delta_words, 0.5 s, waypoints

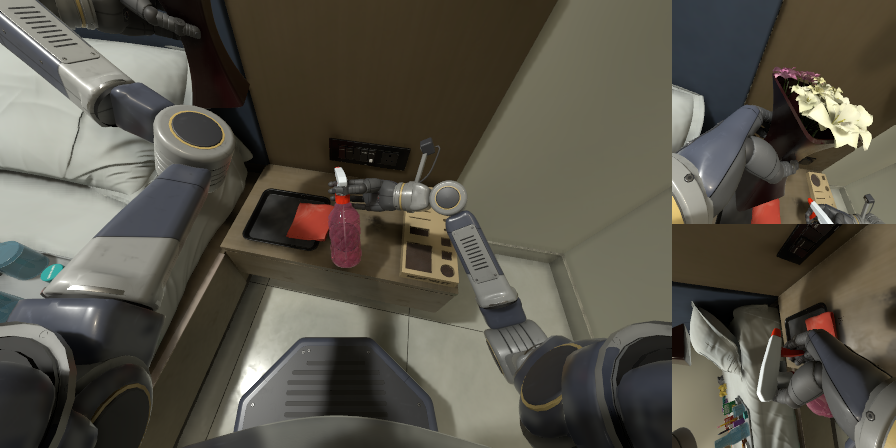R 1 407 389, -99 -9 -9, -13 67 73, 54, tips 13 17 124, 21 87 126, 4 85 125, -12 82 122, -28 83 109. L -236 142 515, 91 42 3, 3 1 -100, 45, tips 16 -19 124, 21 -79 125, 4 -79 125, -13 -79 121, -27 -79 109. Base. Head 0 54. Camera 651, 0 82 58, 100 0 0

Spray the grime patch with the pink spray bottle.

R right 101 down 16 near 55 tipnear 15 ccw 2 tipright 1 close 16t505506500i500500500m500494499r500501500l500500500 L up 2 near 1 tipaway 0 close 15t504456482i499528493m500513497r500505499l501501500 B500499500
